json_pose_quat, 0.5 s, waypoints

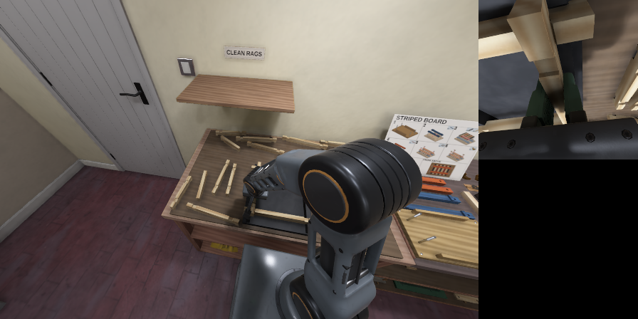R 374 184 887, 25 0 -97, -1 100 0, 16. Base. Camera 17 182 1506, 66 13 -74, 20 -98 0
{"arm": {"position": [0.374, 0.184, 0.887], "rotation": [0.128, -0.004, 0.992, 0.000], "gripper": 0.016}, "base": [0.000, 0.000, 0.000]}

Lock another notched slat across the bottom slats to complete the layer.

{"arm": {"position": [0.375, 0.184, 0.894], "rotation": [0.127, -0.005, 0.992, -0.001], "gripper": 0.028}}
